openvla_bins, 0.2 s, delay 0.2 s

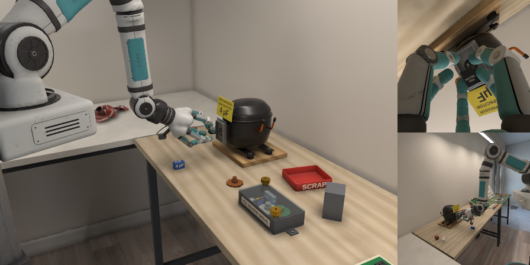R 27 3 1247, 79 35 50, 46 -88 -11, 35, tips 0 -24 146, 24 -8 146, 18 20 146, -17 19 146, -23 -8 146. Base. Camera 550, -3 -93 -36

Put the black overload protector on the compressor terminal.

130 128 128 128 128 128 52 128 128 128 128 128 128 128 128 128 128 128 128 128 128 128 128 128 128
